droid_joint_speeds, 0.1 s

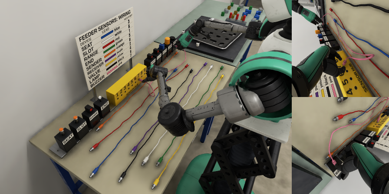R joints 38 54 -35 63 82 -52 -124, 586 -484 80, 66 -37 -65, 2 88 -48, 13, tips 15 27 125, 15 67 125, 7 43 73, -10 40 64, -22 40 58. L joints 51 22 -70 83 36 -38 -45, 578 -28 84, 72 11 -68, -1 99 14, 14, tips 15 -27 124, 15 -68 125, 6 -43 72, -10 -41 65, -22 -40 58. Torso joints 386. Base. Camera 55 764 840, 40 -61 -69, -84 -55 -1

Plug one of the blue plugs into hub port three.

[-0.20, 0.19, -0.13, 0.67, -0.69, 0.35, 1.50, 0.86, 0.000, 0.000, 0.000, 0.000, 0.000, 0.000, 0.001, 0.008, 0.016, 0.000, 0.000, 0.000, 0.000, 0.000, 0.000, -0.34, 0.51, 0.27, 0.56, -0.50, -0.21, 0.58, 0.85, 0.000, 0.000, 0.000, 0.000, 0.000, 0.000, 0.000, 0.000, 0.000, 0.000, 0.000, 0.000, 0.000, 0.000, 0.000, -0.001, 0.000, 0.000, 0.00]
